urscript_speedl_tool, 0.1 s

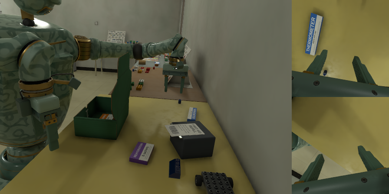R -240 276 440, 1 100 3, 73 1 -68, 80. L 143 275 893, 1 100 0, -98 1 18, 60. Base. Camera 1176, 2 33 94, 100 -5 0

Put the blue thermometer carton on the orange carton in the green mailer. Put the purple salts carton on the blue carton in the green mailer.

speedl(in_tool([0.199, 0.155, 0.008, 0.01, 0.04, -0.35]), a=5) # right
rq_move(69) # right
speedl(in_tool([0.001, -0.118, 0.006, 0.00, 0.00, 0.09]), a=5) # left
rq_move(123) # left
set_base([0.000, 0.000, 0.00])
